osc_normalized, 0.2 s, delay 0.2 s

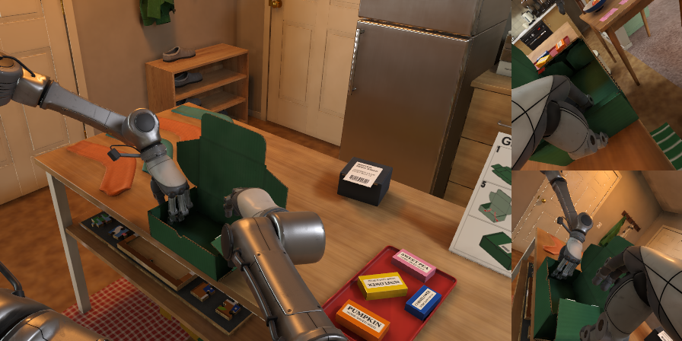R 580 -174 166, 24 43 -87, 41 76 50, 63, tips 12 11 134, 24 91 135, 6 91 135, -11 91 132. L 636 107 31, 0 0 -100, 3 100 0, 7, tips 17 -41 134, 25 -63 136, 7 -65 134, -11 -64 132. Base. Camera 65 -634 700, 67 55 -50, 65 -76 3

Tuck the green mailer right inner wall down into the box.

[0.075, -0.087, -0.106, -0.012, 0.002, 0.204, -0.22, 0.000, 0.000, 0.000, 0.000, 0.000, 0.000, 0.000, 0.000, 0.000, 0.000, 0.000, 0.000, 0.000, -0.002, 0.000, 0.000, 0.000, 0.000, 1.00, 0.000, 0.000, 0.000, 0.000, 0.000, 0.000, 0.000, 0.000, 0.000, 0.000, 0.000, 0.000, 0.000, 0.000, 0.000]
